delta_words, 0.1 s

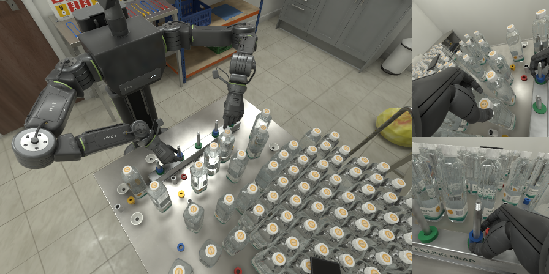R -92 747 420, 51 81 29, 50 0 -87, 11, tips 13 22 104, 13 53 105, 6 38 52, -8 35 47, -18 34 43. L 84 573 468, -14 99 1, 4 0 100, 21, tips 13 -16 105, 13 -63 106, 5 -36 62, -8 -34 55, -18 -33 50. Base. Camera 823, 2 82 57, 100 -3 0

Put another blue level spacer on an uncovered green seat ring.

R down 1 tipaway 0 close 11t501512497i502489497m500500500r500500500l500501500 L right 0 tipaway 0 open 1t500500500i500500500m500500500r500500499l500500500 B500500500
